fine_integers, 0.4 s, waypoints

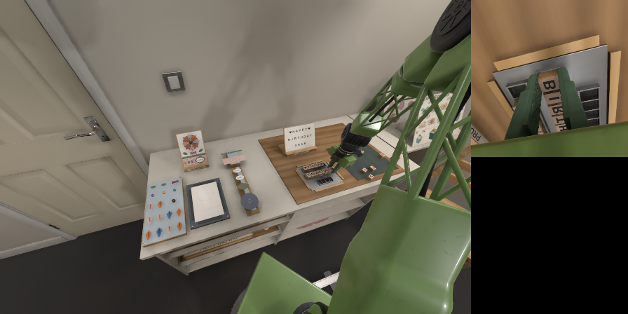R 729 73 22, 0 0 -100, -67 -75 0, 23. Base. Camera 8 236 687, 59 36 -73, 52 -85 0
72912,7334,2203,-29344,11216,25,2284,0,0,0

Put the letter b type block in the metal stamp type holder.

72907,7334,2097,-29342,11220,26,3294,-10,7,-1
